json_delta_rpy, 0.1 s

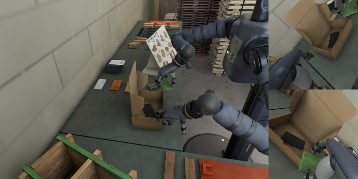R 442 51 953, 0 -3 -100, 98 21 0, 53, tips 14 8 125, 23 75 125, 7 77 126, -11 43 56, -22 42 51. L 408 362 961, 9 -5 -99, -88 47 -10, 96, tips 15 12 123, 24 -106 124, 7 -106 125, -10 -40 66, -21 -39 59. Base. Camera 454 913 1528, 16 -80 -58, -99 -17 -4

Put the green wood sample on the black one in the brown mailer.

{"right": {"position": {"x": -1.5, "y": 22.9, "z": 0.8}, "rotation": {"roll": -0.2, "pitch": -0.1, "yaw": 2.4}, "grip": 0.40}}
